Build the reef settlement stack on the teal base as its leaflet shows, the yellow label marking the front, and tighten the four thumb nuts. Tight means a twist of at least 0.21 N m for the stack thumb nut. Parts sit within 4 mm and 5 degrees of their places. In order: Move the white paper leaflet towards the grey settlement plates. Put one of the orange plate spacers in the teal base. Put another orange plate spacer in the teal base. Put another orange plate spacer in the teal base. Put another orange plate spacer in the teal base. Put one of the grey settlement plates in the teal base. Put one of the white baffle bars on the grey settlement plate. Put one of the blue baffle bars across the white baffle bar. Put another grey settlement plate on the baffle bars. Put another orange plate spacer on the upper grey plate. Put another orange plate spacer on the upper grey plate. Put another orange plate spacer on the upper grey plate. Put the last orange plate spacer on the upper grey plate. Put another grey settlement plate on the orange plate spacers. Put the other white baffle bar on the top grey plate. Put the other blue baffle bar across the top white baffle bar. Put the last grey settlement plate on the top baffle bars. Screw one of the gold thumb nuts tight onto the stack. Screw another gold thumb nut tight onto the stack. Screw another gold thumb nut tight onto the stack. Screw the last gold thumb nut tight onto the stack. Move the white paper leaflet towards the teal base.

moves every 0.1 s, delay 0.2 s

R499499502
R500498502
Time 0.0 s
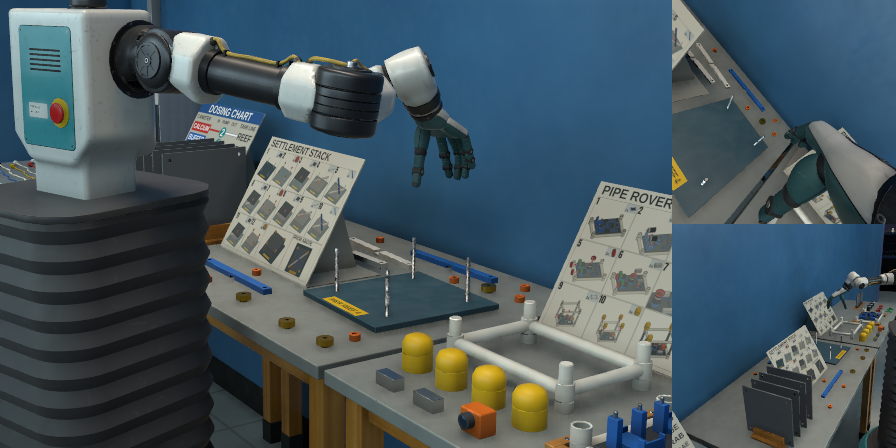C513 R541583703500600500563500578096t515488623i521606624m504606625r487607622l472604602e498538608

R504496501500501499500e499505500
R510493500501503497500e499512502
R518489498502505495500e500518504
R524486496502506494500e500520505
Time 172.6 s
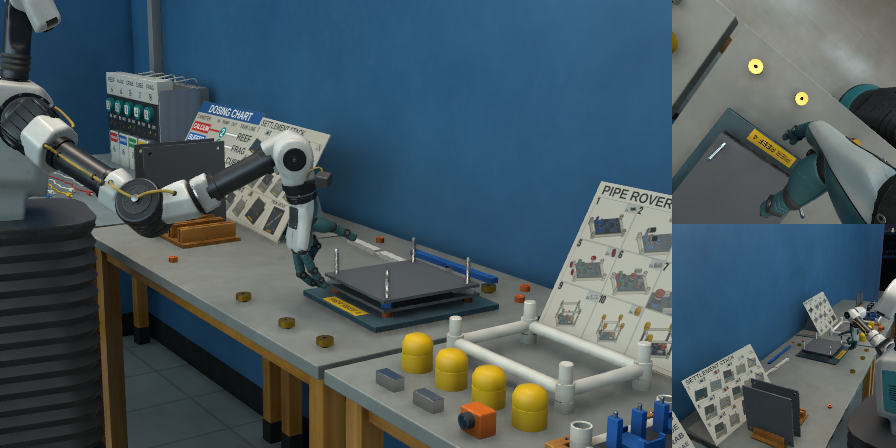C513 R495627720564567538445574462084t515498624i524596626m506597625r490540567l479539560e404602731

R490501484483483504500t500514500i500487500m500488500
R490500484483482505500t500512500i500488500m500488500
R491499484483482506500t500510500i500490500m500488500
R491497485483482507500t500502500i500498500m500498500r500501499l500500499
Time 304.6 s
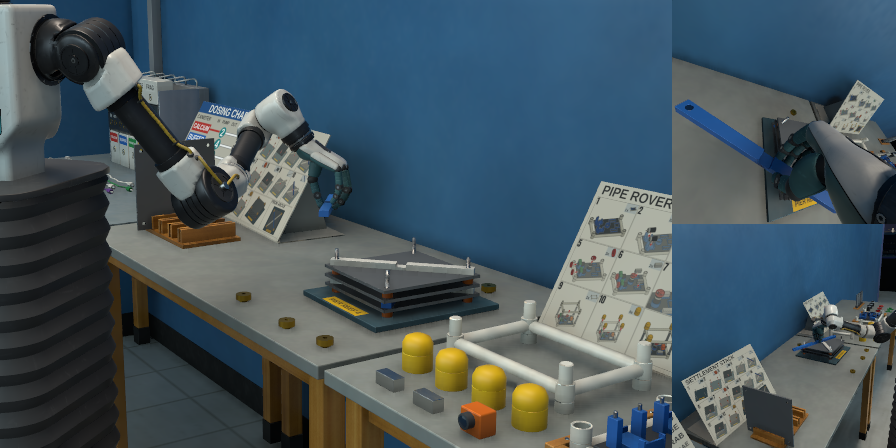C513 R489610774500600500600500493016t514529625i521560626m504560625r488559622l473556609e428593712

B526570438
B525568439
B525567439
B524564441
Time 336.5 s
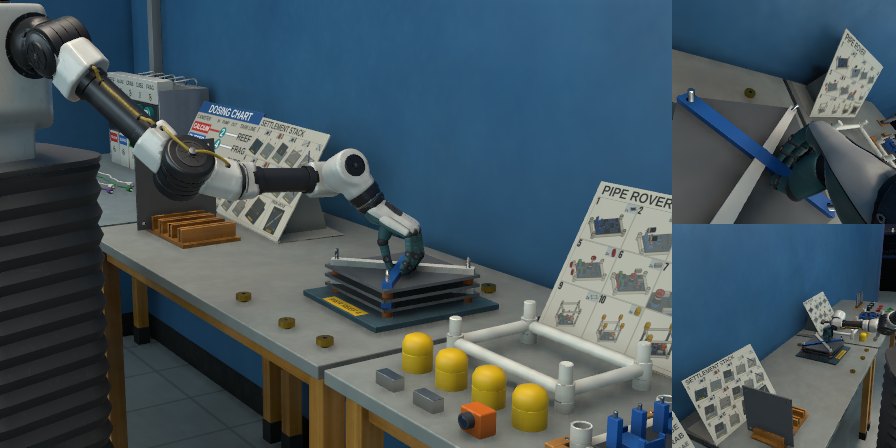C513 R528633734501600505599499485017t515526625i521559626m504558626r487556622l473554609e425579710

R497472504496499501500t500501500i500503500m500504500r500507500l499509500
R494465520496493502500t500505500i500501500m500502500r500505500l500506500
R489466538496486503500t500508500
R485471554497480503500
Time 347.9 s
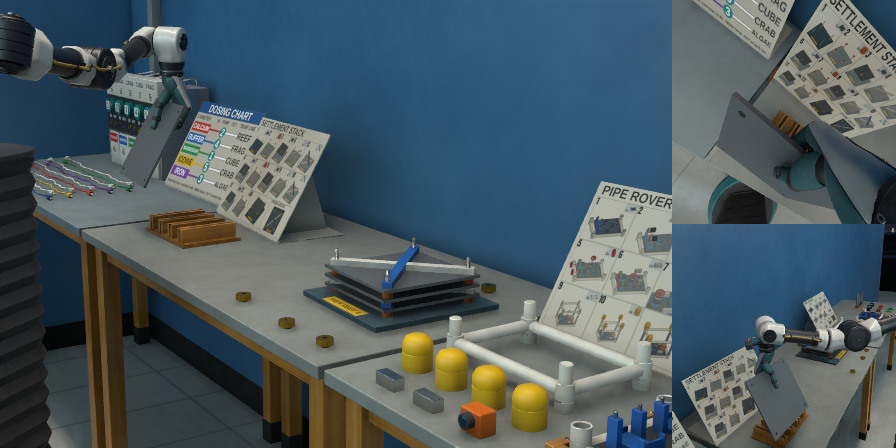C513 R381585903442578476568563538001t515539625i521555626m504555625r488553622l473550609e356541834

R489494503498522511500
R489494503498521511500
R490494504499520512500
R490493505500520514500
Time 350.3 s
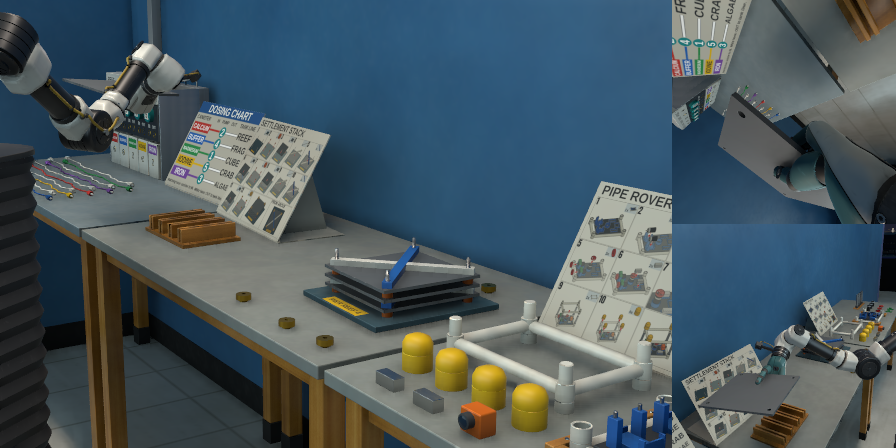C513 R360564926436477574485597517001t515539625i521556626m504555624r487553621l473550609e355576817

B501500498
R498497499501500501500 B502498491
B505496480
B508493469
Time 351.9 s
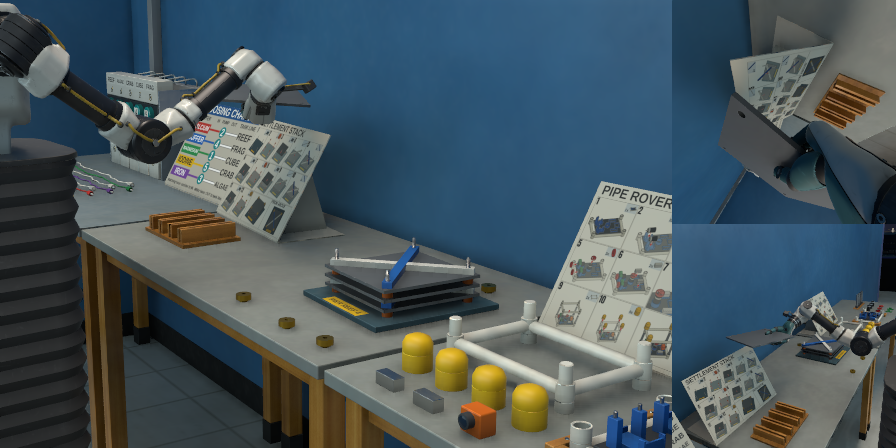C513 R459564868487476596497597524001t515539625i521556626m504555624r487553621l473550609e396577780

B516485435
B515487441
B512490450
B510492460
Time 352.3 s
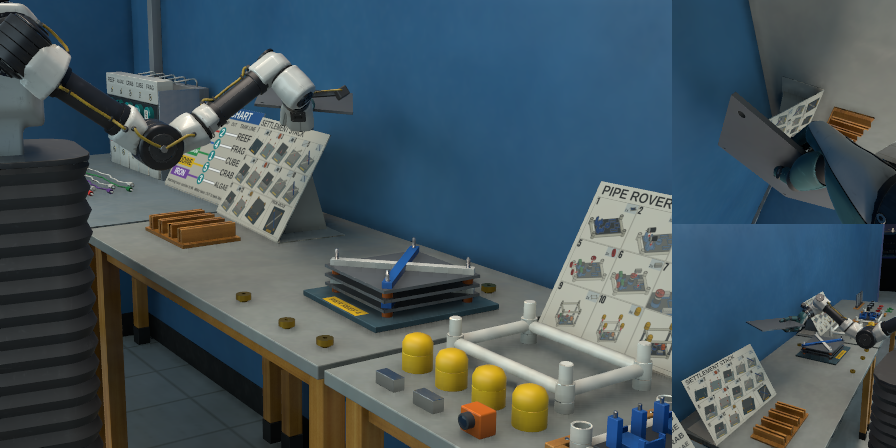C513 R484564836506476597501597524001t515539625i521556626m504555624r487553621l473550609e404577762

B507494469
B505496479
B502498490
hold
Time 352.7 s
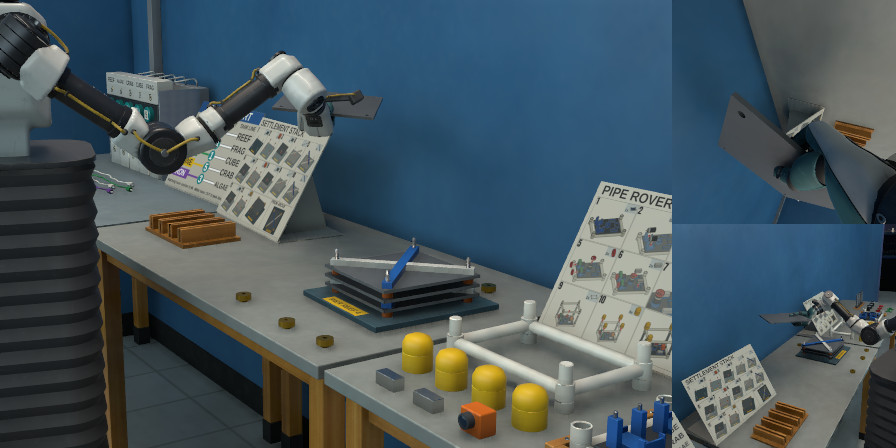C513 R493564819516476596504597524001t515539625i521556626m504555624r487553621l473550609e407577753

hold
hold
hold
hold
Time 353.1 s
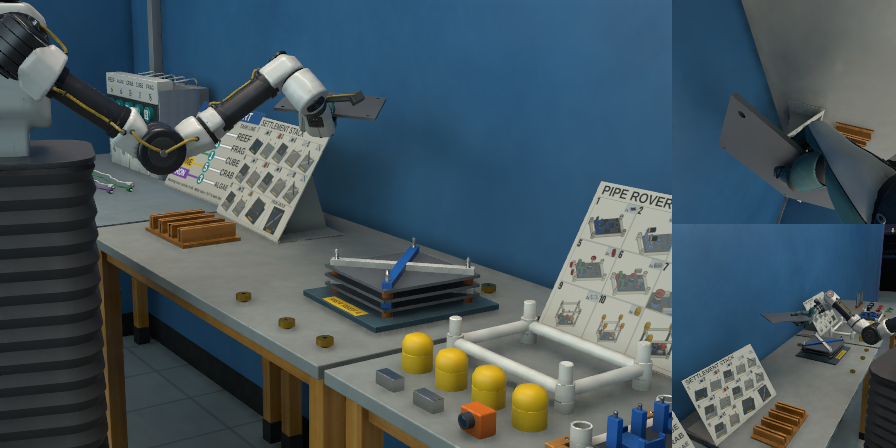C513 R493564818516476596504597524001t515539625i521556626m504555624r487553621l473550609e407577753

R504505488500504500500
R510513474498508501500
R516521458497513502500
R519524451497515502500
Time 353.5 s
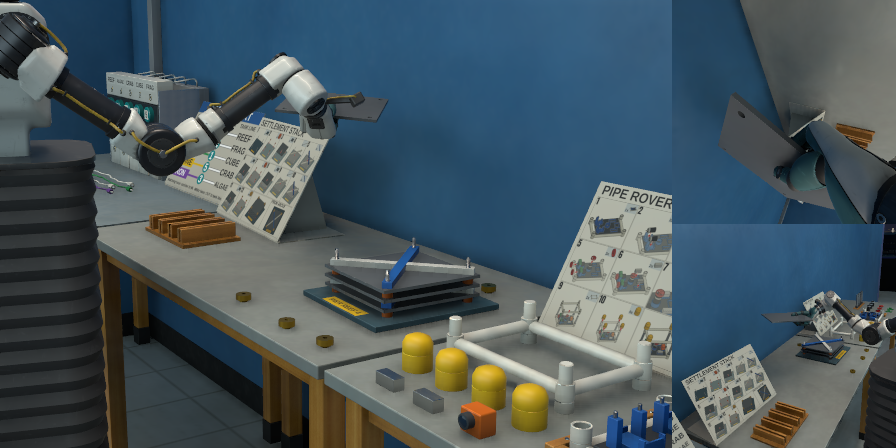C513 R496568814521478595504597522001t515539625i521556626m504555624r487553621l473550609e406578750

R519527447497517501500
R519526447496517501500
R517526447496517501500t499517494
R517525446497518501500
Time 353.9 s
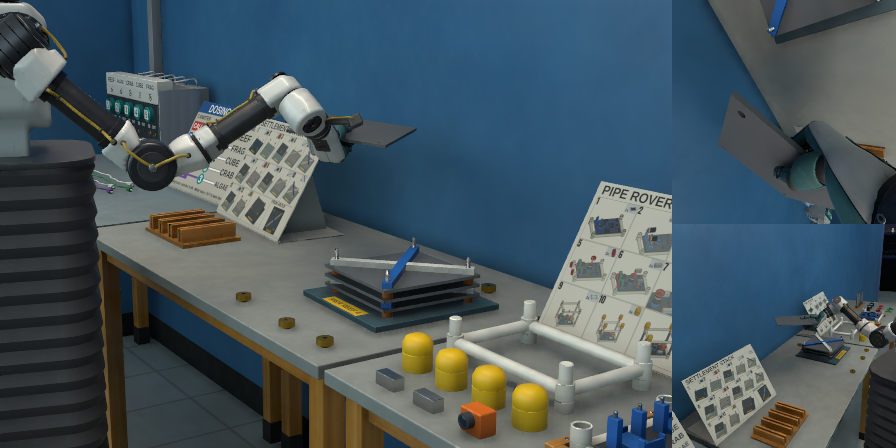C513 R504578795540482590506598517001t515539625i521556626m504555624r487553621l473550609e405583741

R515526445497518501500
R514525445498518502500
R513524445498518502500
R512524444498518501500
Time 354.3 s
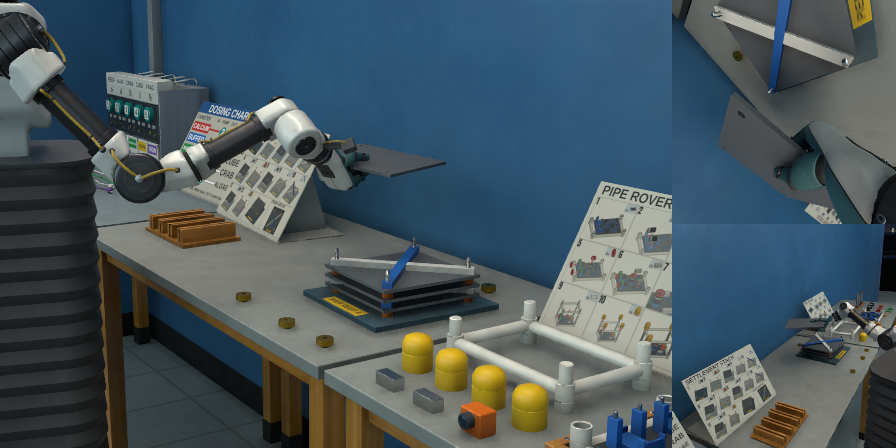C513 R512589772561488578507599510001t515539625i521556626m504555624r487553621l473550609e401588730

R511524443498518501500
R510524445499517501500
R507519453499515501500
R505514462499512501500
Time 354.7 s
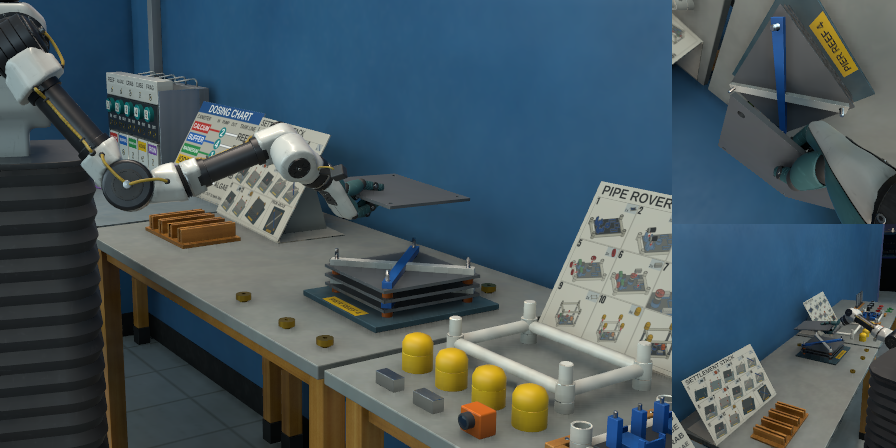C513 R519602745580492559506600505001t515539625i521556626m504555624r487553621l473550609e397590718

R502507479500507500500
hold
hold
hold
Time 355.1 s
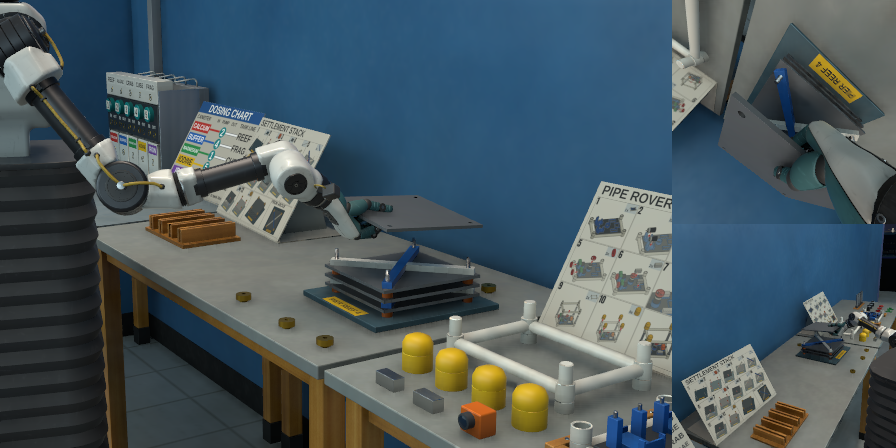C513 R521607734587494550505600504001t515539625i521556626m504555624r487553621l473550609e396590715

hold
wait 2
R499496501
hold
hold
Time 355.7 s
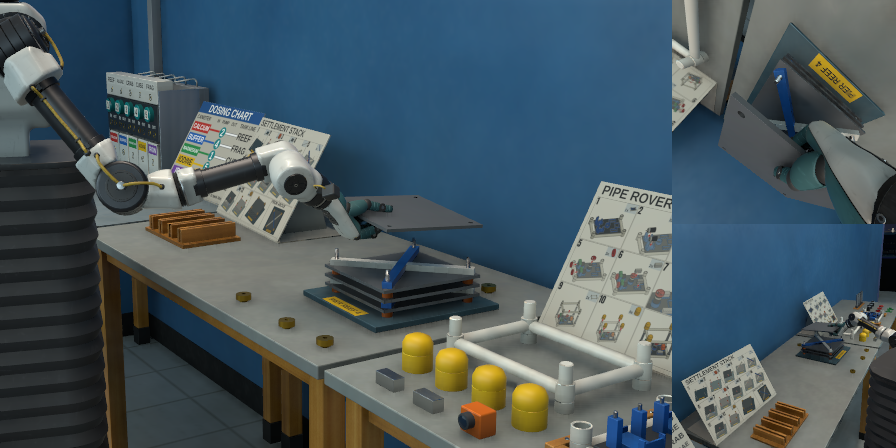C513 R521607734587494550505600504001t515539625i521556626m504555624r487553621l473550609e396590715

R498497501
hold
R498500501t498514495i499488496m500498500r501498499
R498506500t498512496i500489496m500499500
R498508501t498511496i500490497
R498503501t499510497i500491497r500499499
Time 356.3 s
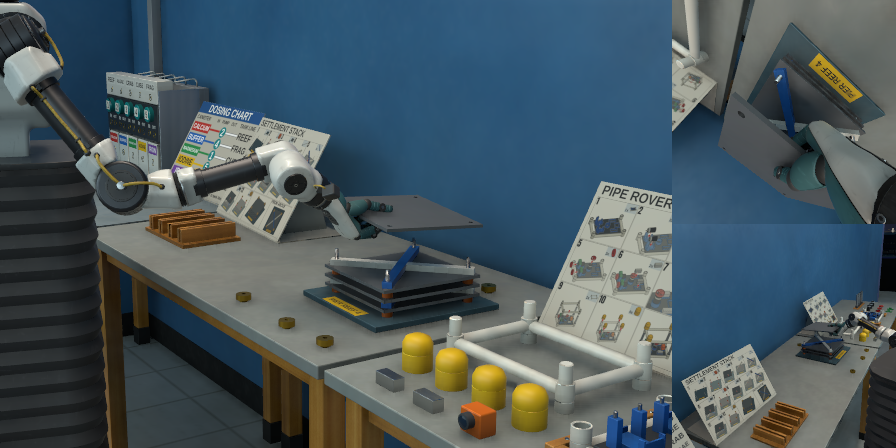C513 R521608734587494550505600504002t514539625i521556627m504555625r488553621l473550609e396590715

R498498501499500499500
Rt499509497
Ri499492497r500499500
R499498501
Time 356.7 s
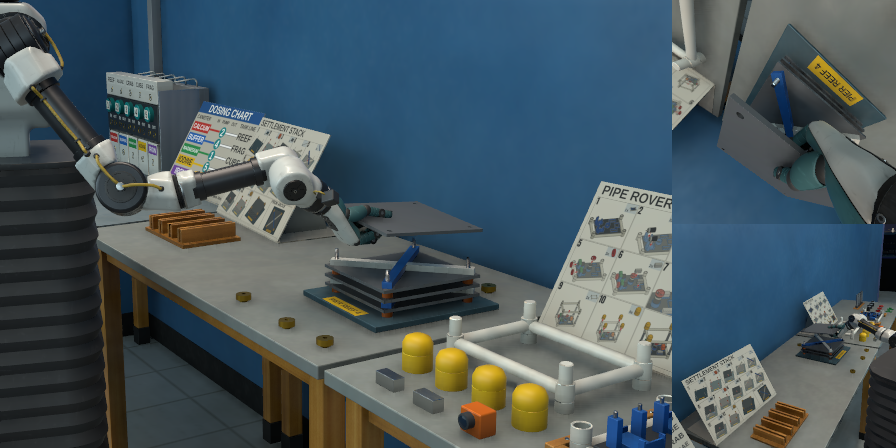C513 R520610734587494550505600503002t514538625i522556627m504555625r487554621l473551609e396590716

R499506502498500501500
R499514503496500501500t499508498
R499519504495501502500
R499519504494501502500
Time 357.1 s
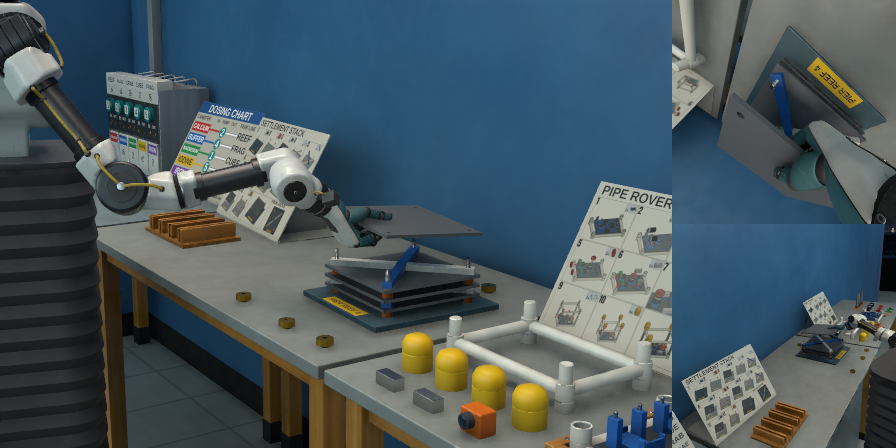C513 R520613735587497550504600500002t514538625i522556627m504556625r487554622l473551609e396590717

R499516504
R498512502497500500500t500508497
R498508501
R498506501
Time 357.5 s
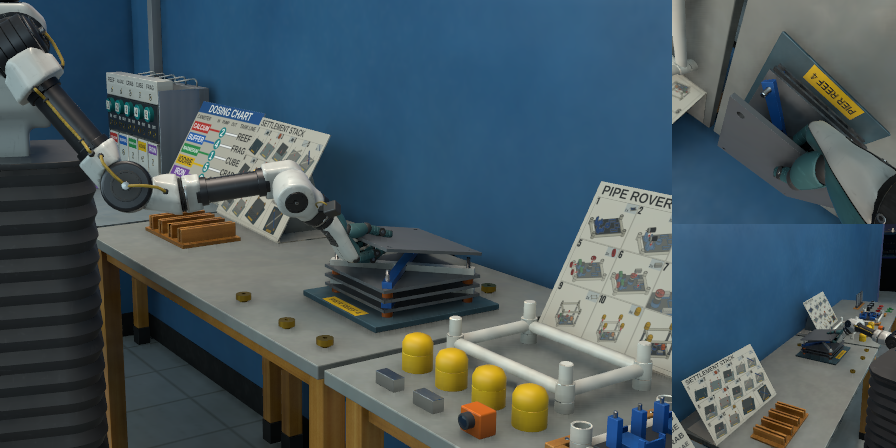C513 R521621736587502549502600494002t514539625i522556627m504556625r487554622l473551609e397590720

R499503500
hold
hold
hold
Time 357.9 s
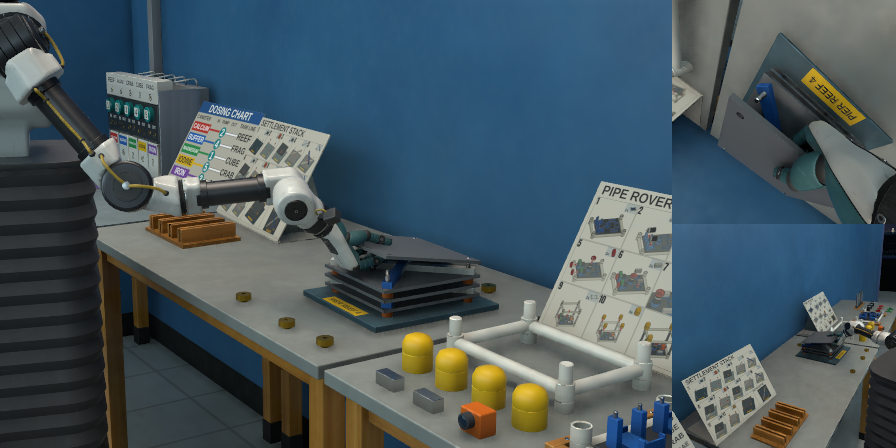C513 R521624736587502549501600493002t515538625i522556627m504556625r487554622l473551609e397590721

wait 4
R499498501499500502500
R500499502497500504500
R500499502497500504500
hold
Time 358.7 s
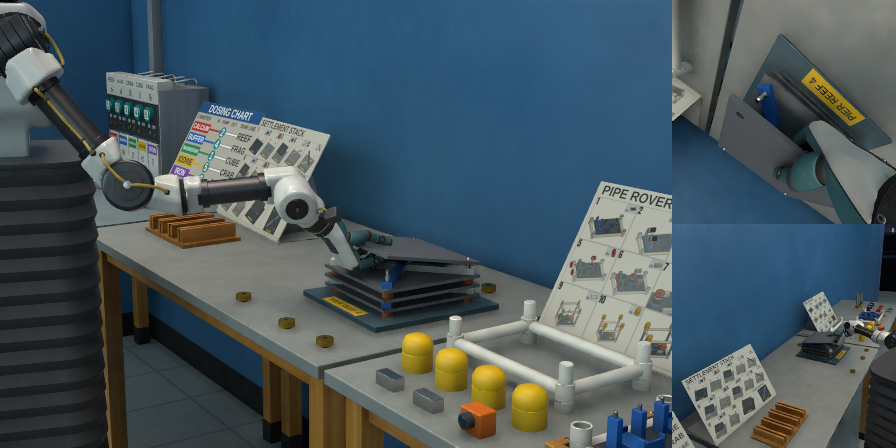C513 R521624736587506550498600491002t515538625i522556627m504556625r487554622l473551609e398589722

hold
R494498498501500502500t500506498i499494498
R490499496501501506500t500502500i500498500m500499500r500499500
R489499495499501509500t500499500i500501500m500501500r500501500l500501500
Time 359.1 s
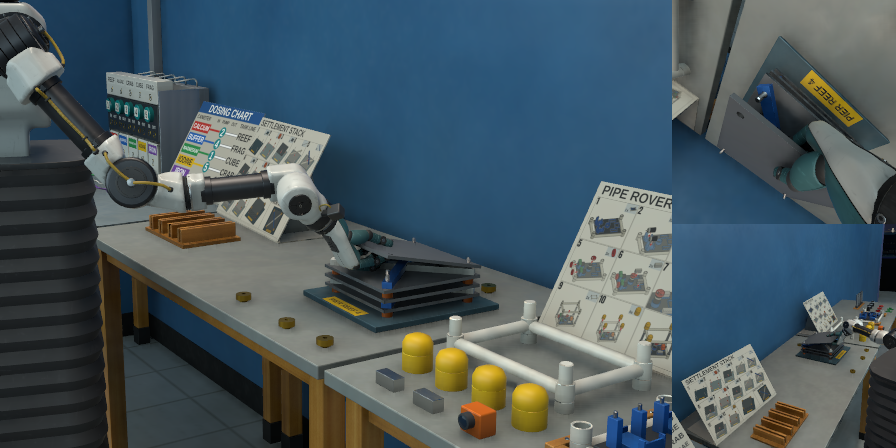C513 R521625736586509550496599490003t515538625i522556626m504556625r487554622l473551609e399589723

R489500495497500511500t500497500i500503500m500503500r500503500l500501499
R490500495495500512500t500495499i500508500m500505499r500504500l500503500
R490502496495500513500t500499500i500502500m500501500r500501500l501504500
R491502497495500513500t500494499i500506499m500507500r500507500l500510500
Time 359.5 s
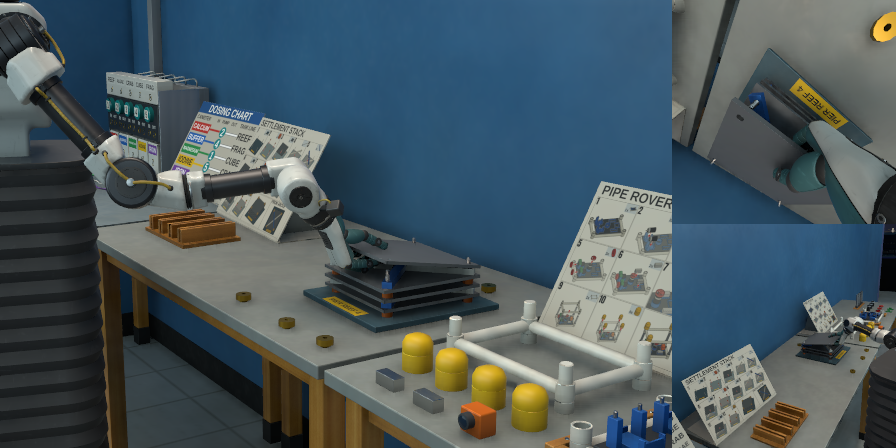C513 R517626733585523548481597486009t515535625i521559627m504559625r487557622l471555610e400588722

R491503497495500512500t500495500m500505501r500507499l501511499
R492501497494500512500m500507500
R490502496494500512500i500501500r500503499l501506498
R490502496494500512500m500505500r500501500l501503499
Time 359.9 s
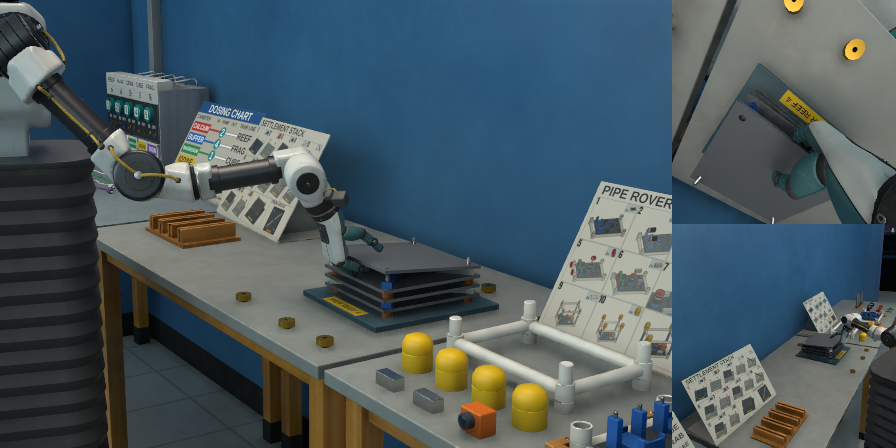C513 R514628732579540546465591479019t514530625i521565626m504562625r487564621l472568609e404585724

R491501496494500512500
R490501496493500511500m500505501l500501500
R488501495494500510500i499499499l501498500
R487501494495500508500m500507502
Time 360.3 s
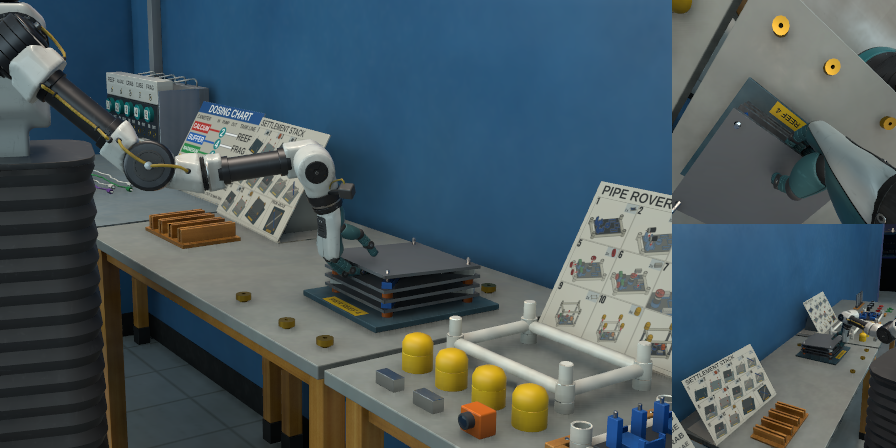C513 R510629730571557541451582471020t514529625i521565626m504562624r487565621l473571608e408580727

R487502493497500505500l501497500
R487501493m500505502l499497501
R486501493500500501500r501498500
R484500493
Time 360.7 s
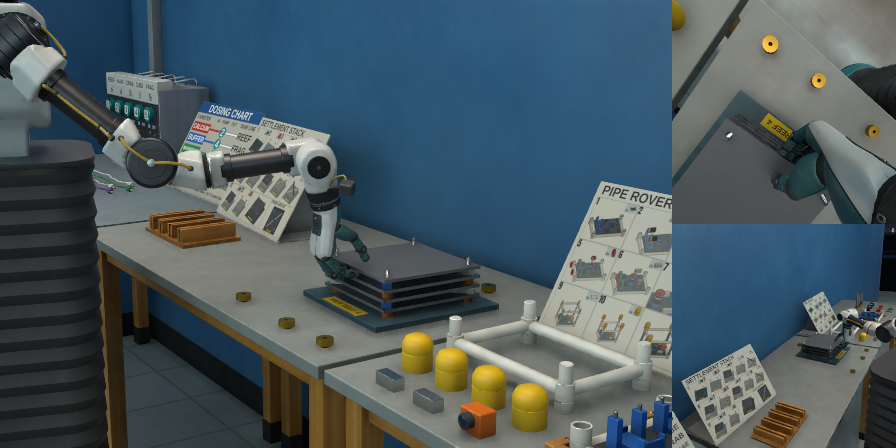C513 R505631727567564538445577468021t514529625i521565625m504566625r487566622l474569608e407581726

R483499492m500498500l499499500
R487499495m500496499r500501500
R495498498m500496499r500501500
hold
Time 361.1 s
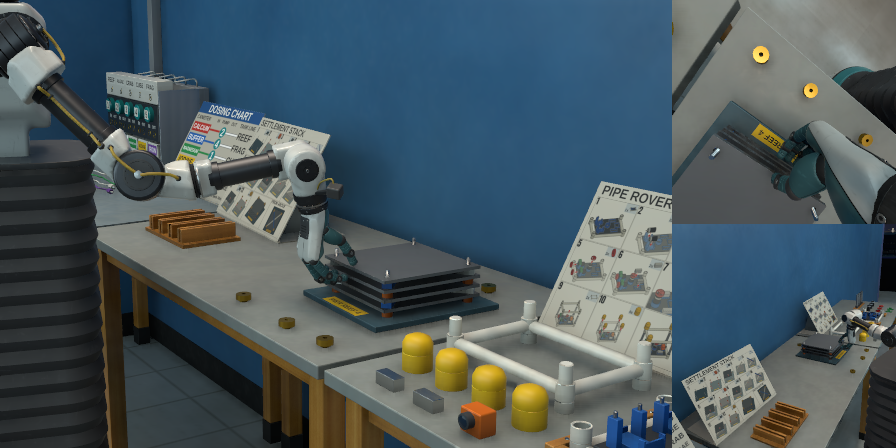C513 R500632724566565538444576468022t514529625i521564625m504568626r488564622l473567609e403585723

hold
hold
hold
R495483498
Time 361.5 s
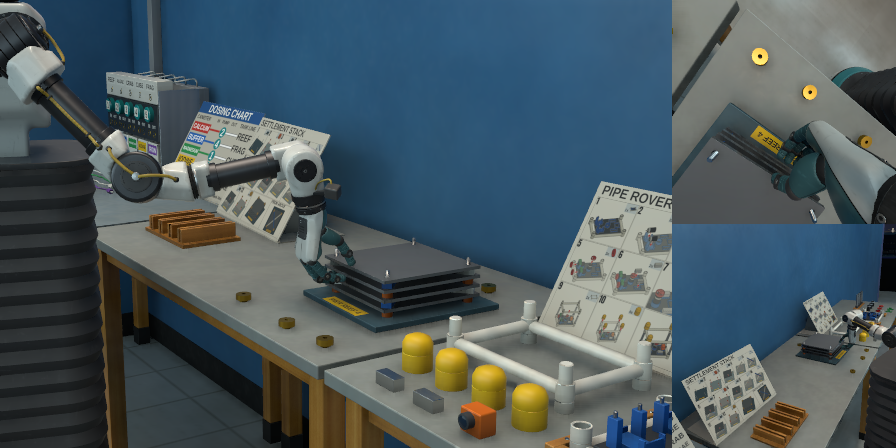C513 R500632724566564538444576468021t514529625i521564625m504565626r488565622l472567609e402586722

R491469496
R490461495
R490464496
R494476498
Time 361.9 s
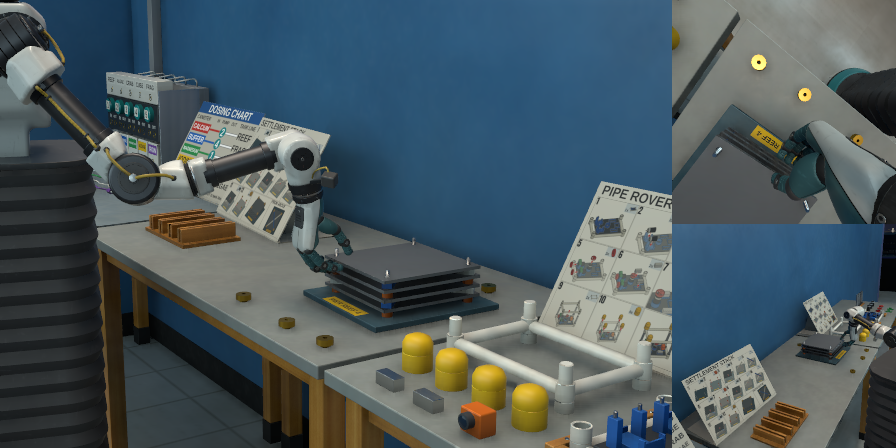C513 R497622722566564538444576468021t514529625i521564625m504565626r488565622l472567609e401587719

hold
R499497501
hold
hold
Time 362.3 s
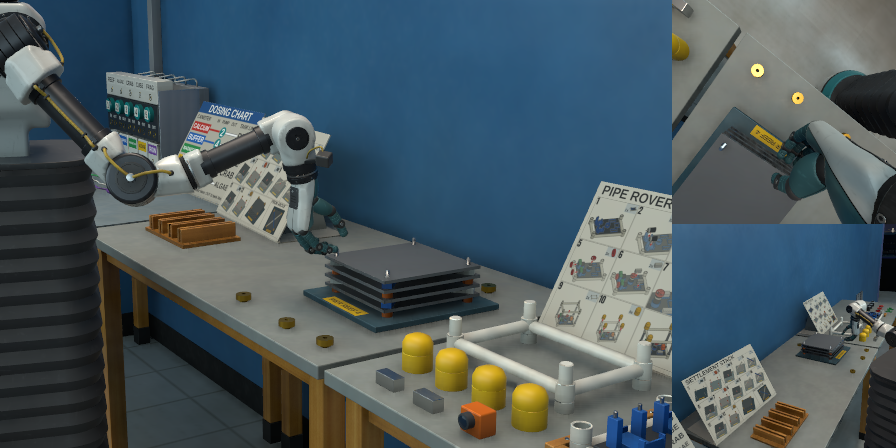C513 R496617721566564538444576468021t514529625i521564625m504565626r488565622l472567609e401586717

hold
hold
R499499500
hold
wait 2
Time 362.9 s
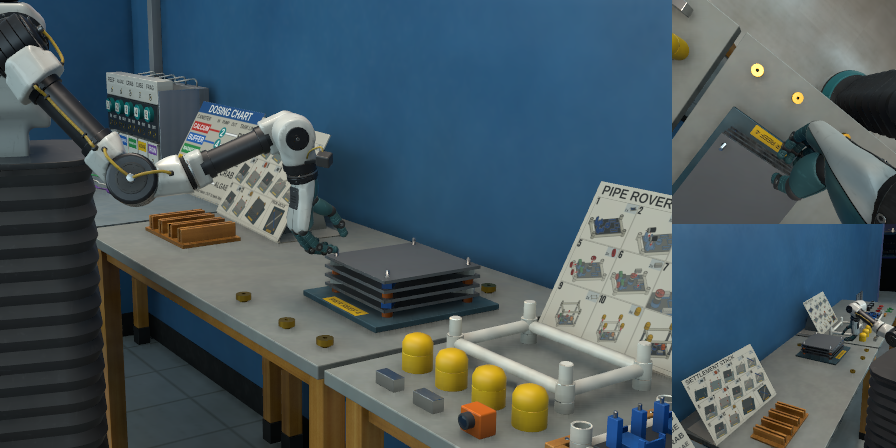C513 R496617721566564539444576468021t514529625i521564625m504565626r488565622l472567609e401586717

Rt501499500i501502501
Rt500491501i501512503m500506501r500495497l500499500
Rt500476502i502527503m501520503r501482485l503487495
Rt500466499i502532499m502533501r502476466l507474479
Rt501468497i502528496m502533499r502481452l507474461
Rm501522497r501494463l503488460
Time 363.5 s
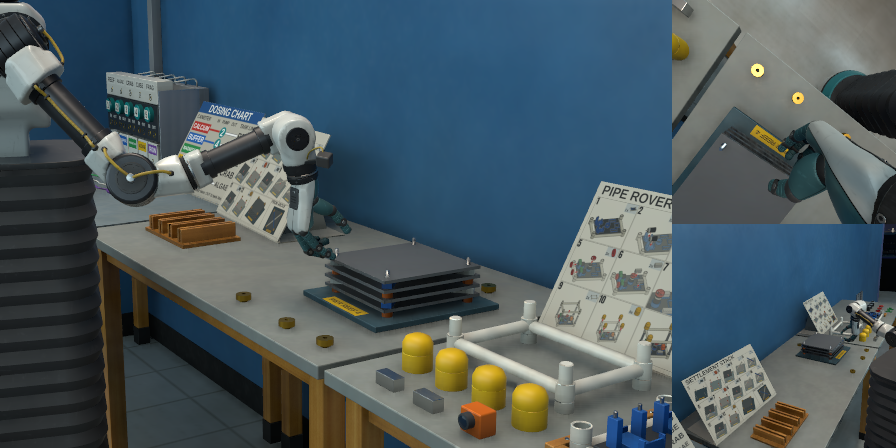C513 R496617721566564539444576468065t515507627i523590628m505584628r489547605l476552602e401586717

Rt500491498r500500483l500499476
Rr500499496l500501489
Rr500500498l500500496
R494501495497499501500t500511501i500488501m500488500r500501497l500500497
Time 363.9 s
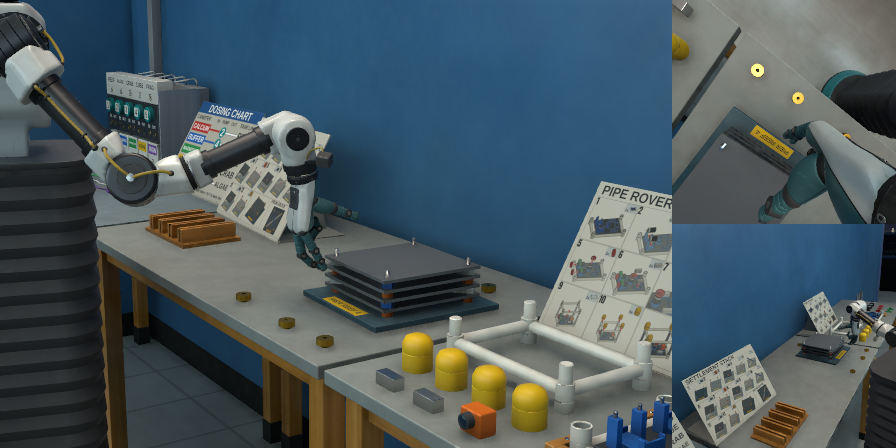C513 R496617721566564539444576468096t515488623i524605624m506605626r490540569l479540564e401586717

R486506485493496503500t500513501l500500498
R477512473489492506500t500515501i500488500m500488500
R469515464486488508500t500512500i500490500m500488500
R465517458485486509500t500513500i500489500m500488500
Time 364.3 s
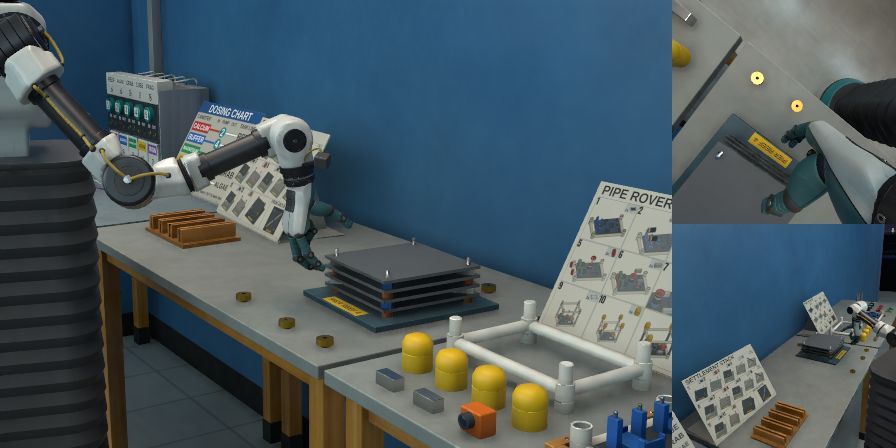C513 R493619717563569537443573461081t515499624i524594626m506595625r490540566l479539560e400587716

R463517457484486509500t500506500i500489500m500488500
R464516458484485508500t500505500i500496500m500495500
R465514460485484507500t500503500i500496500m500496500
R466510462486483507500t500504500
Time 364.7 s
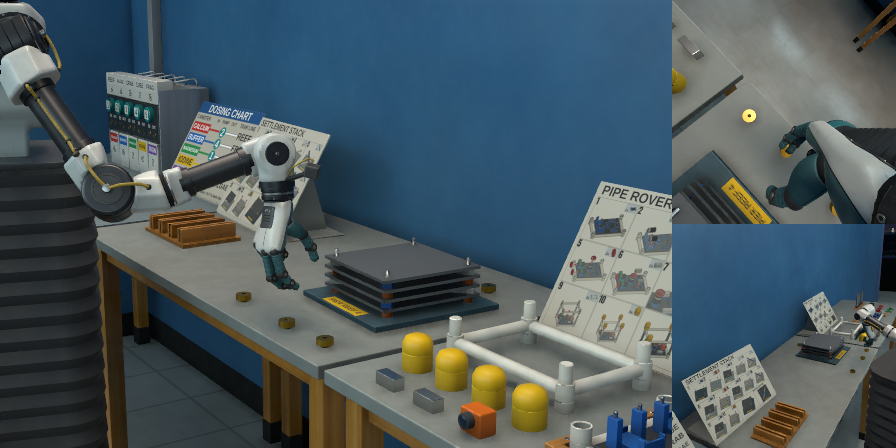C513 R476628698545584530447552433054t515511624i524581626m506580626r490540566l479539560e389592705

R467508464486482508500t500501500i500499500
R469505467487482508500t500505499i500497499m500496499r500500498l500500498
R471503470487482508500t500502500i500498500m500498500r500500499l501500500
R472500472488482508500t500501500i500499500m501501500r500500501l500500501
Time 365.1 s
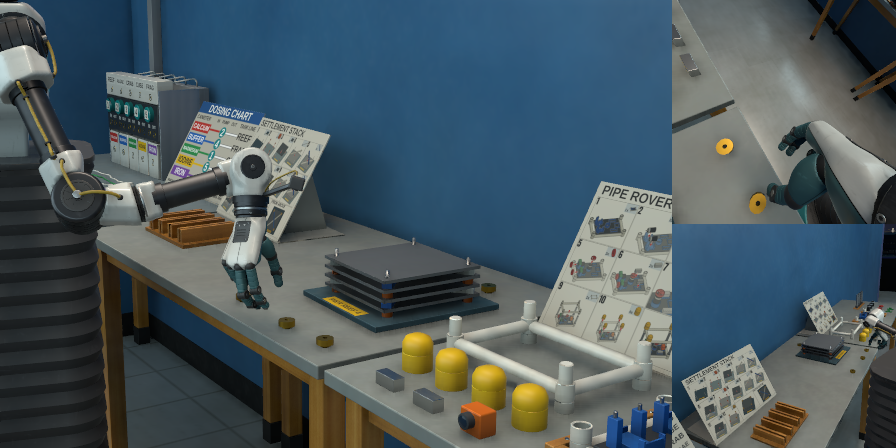C513 R462633682529593522462533414048t515515624i524578625m506578625r490540566l479539559e378593694

R474498476488482508500i500501500r500500501l500500501
R475496478489482508500t500499500i500501500
R476495480489482509500
R478495482490482509500
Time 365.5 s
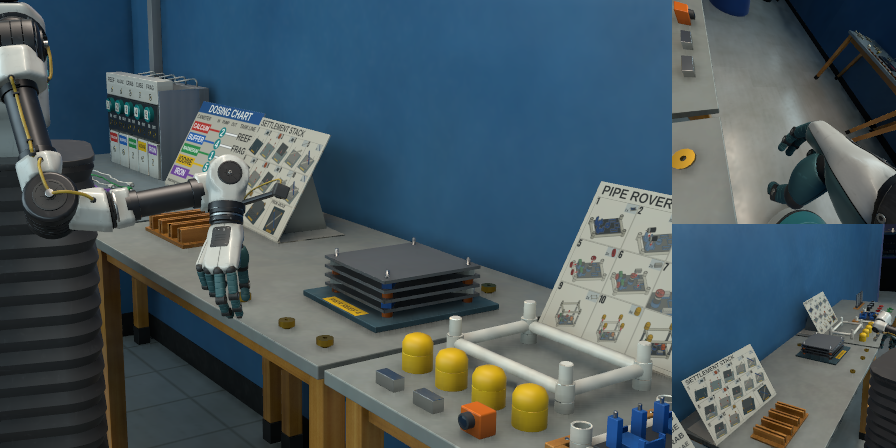C513 R451633671513598512483514402047t515516624i524578625m507579625r490540566l479539560e368591684

R482495486491484508500
R487496491493489506500
R494497496
hold
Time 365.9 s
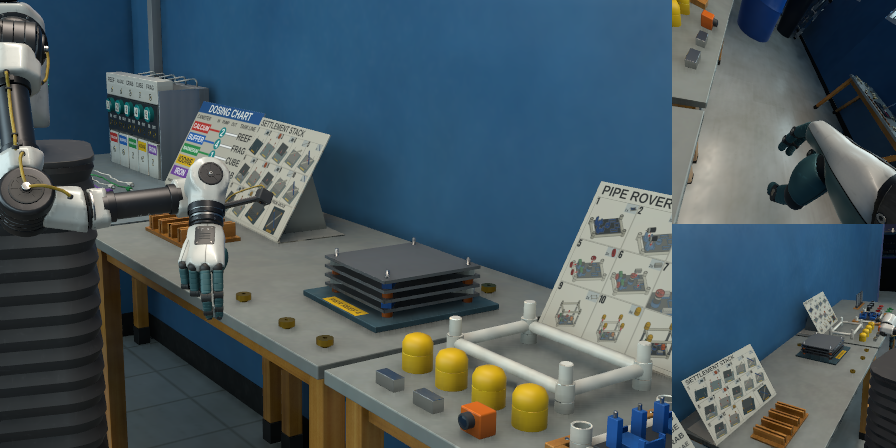C513 R443632664501600501504501400048t515515624i524578625m507579625r490540566l479539560e361588677

R500498501500500500500
hold
hold
R500499501 B499497503
B496493510
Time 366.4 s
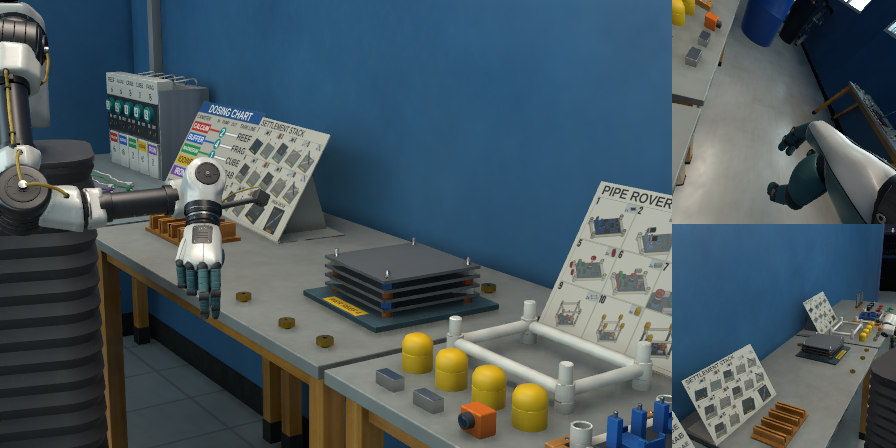C513 R443631664500600500505500400048t515515624i524578625m507579625r490540566l479539560e361588676

B494488517
B492482524
B490477530
B487473536
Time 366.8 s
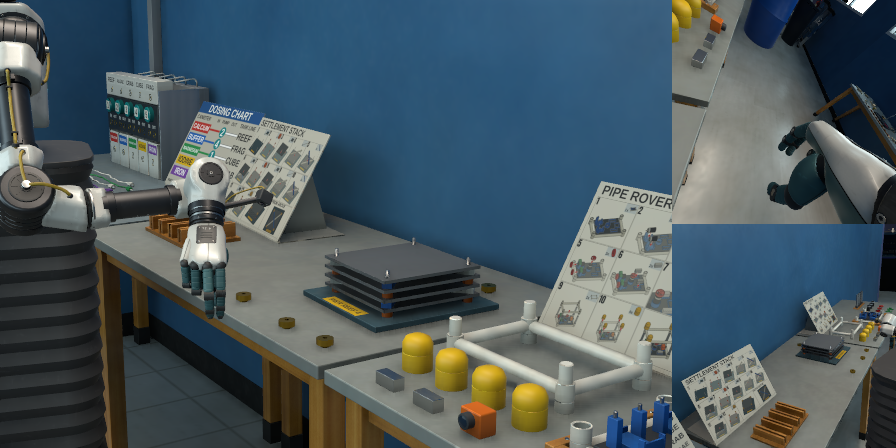C513 R446631664500600500509500400048t515515624i524578625m507579625r490540566l479539560e365588673

B486470541
B485466546
B484464549
B483461552
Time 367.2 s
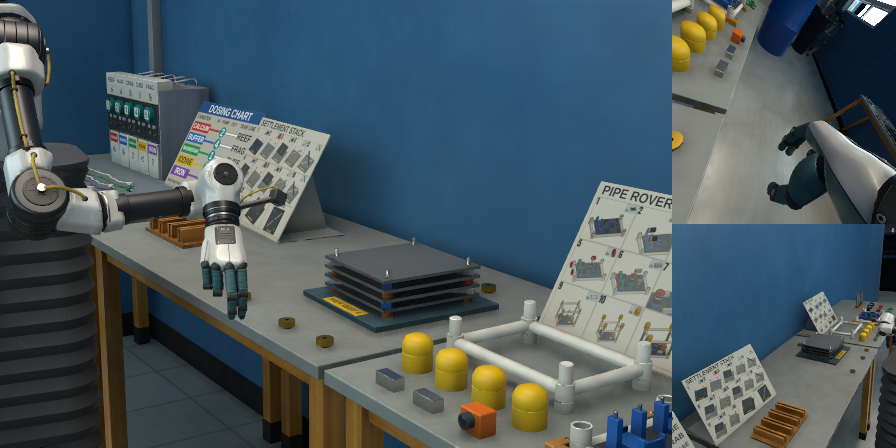C513 R455632664500600500520500402048t515515624i524578625m507579625r490540566l479539560e374588664

B483460554
B483460554
B483461553
B483462552
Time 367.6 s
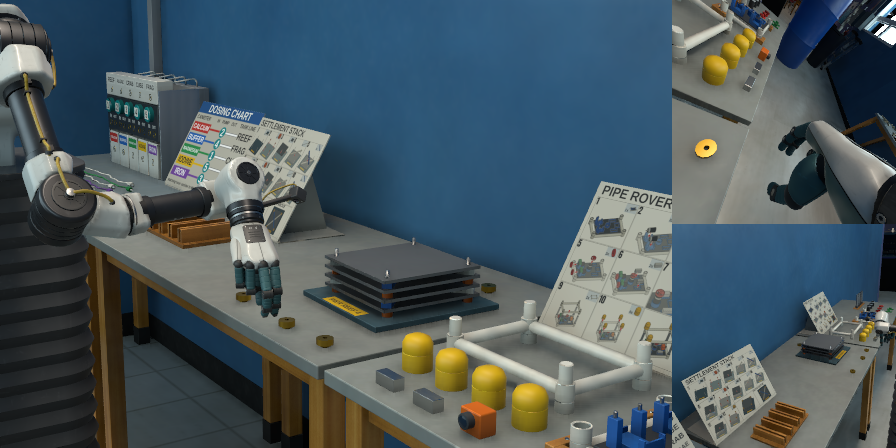C513 R469632667500600500535500406048t515515624i524578625m507579625r490540566l479539560e389588654

B484464549
B485466545
B486469541
B488474536
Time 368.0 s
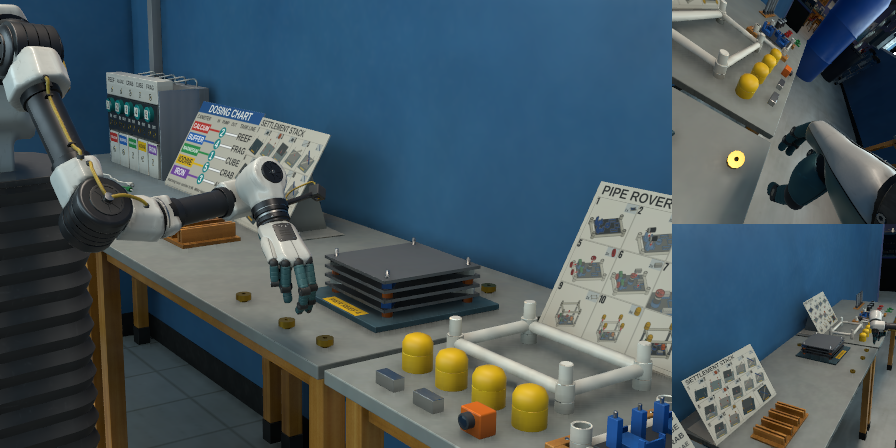C513 R481631672500600500548500412048t515515624i524578625m507579625r490540566l479539560e404588647

B490478530
B492482524
B494488517
B496493510
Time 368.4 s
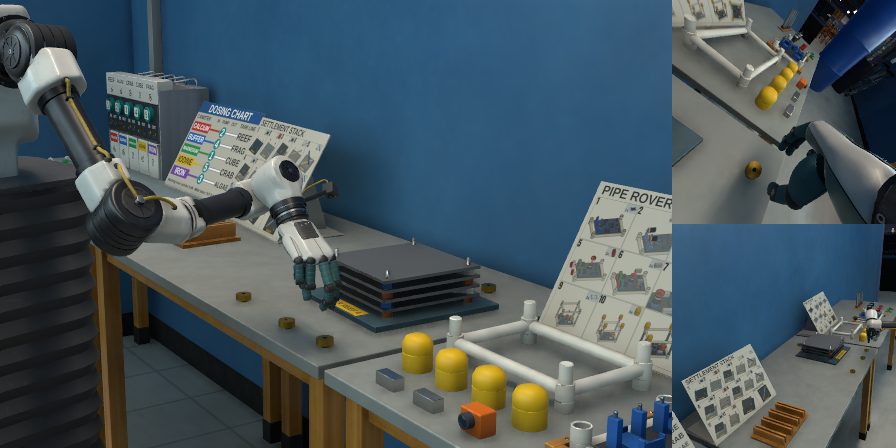C513 R488632675500600500556500417048t515515624i524578625m507579625r490540566l479539560e412588644

hold
hold
hold
hold
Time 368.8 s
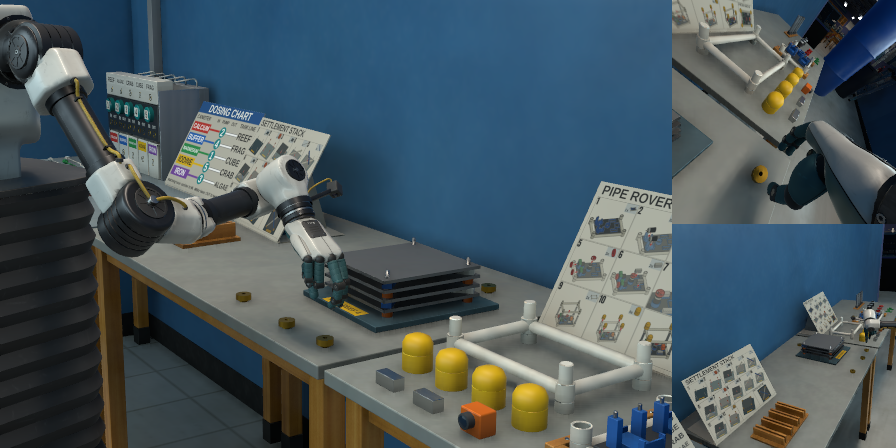C513 R491631677500600500559500419048t515515624i524578625m507579625r490540566l479539560e415588643

hold
R500507500
R500514500
R500519500
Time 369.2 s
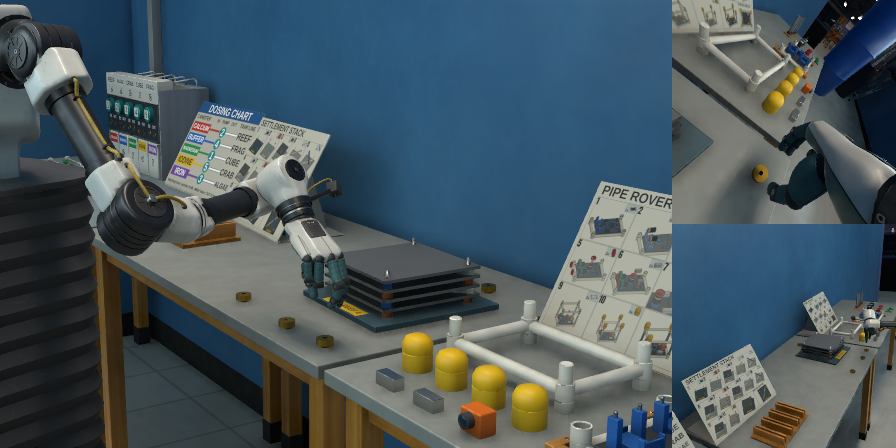C513 R491632677500600500559500419048t515515624i524578625m507579625r490540566l479539560e415588643

R500517500
R499511500
hold
hold
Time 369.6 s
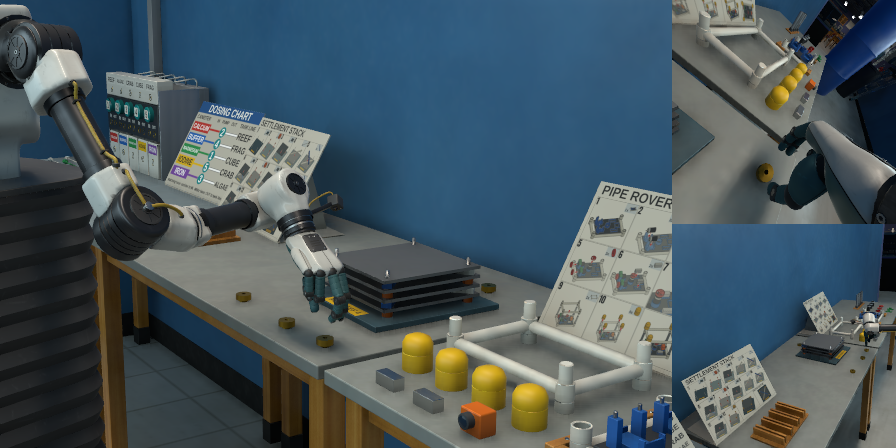C513 R491639677500600500559500419048t515515624i524578625m507579625r490540566l479539560e413591646

hold
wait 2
R500499502
hold
R500499502
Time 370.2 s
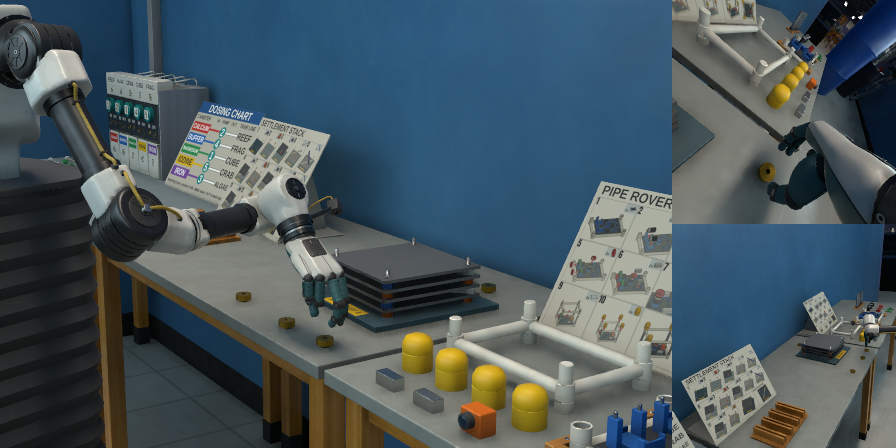C513 R491640677500600500559500419048t515515624i524578625m507579625r490540566l479539560e412592646

hold
hold
hold
R499509500
R498521499
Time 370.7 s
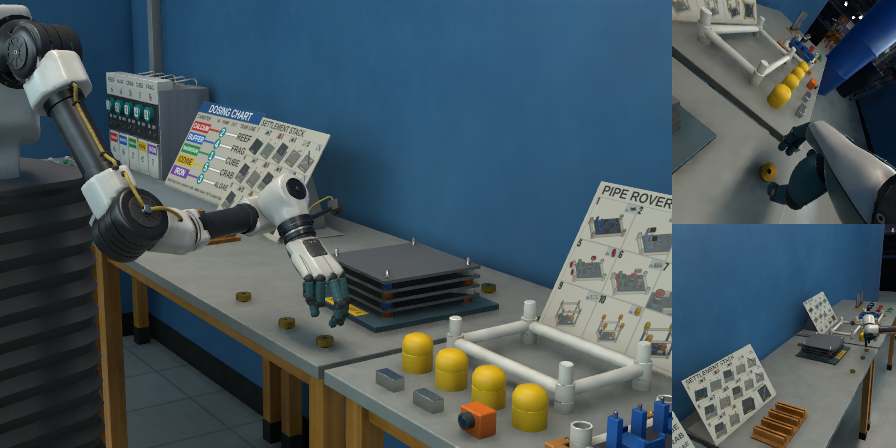C513 R491640677500600500559500419048t515515624i524578625m507579625r490540566l479539560e412592647

R498527500
R499524500
R500514501
hold
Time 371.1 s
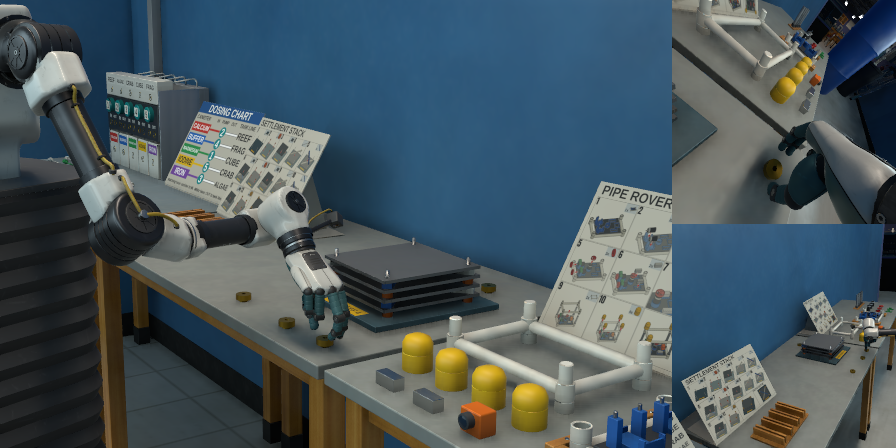C513 R491648677500600500559500419048t515515624i524578625m507579625r490540566l479539560e409595651

R499499501
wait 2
Rt500505500i500495500m500495500
hold
Rt500505500i500495500m500495500
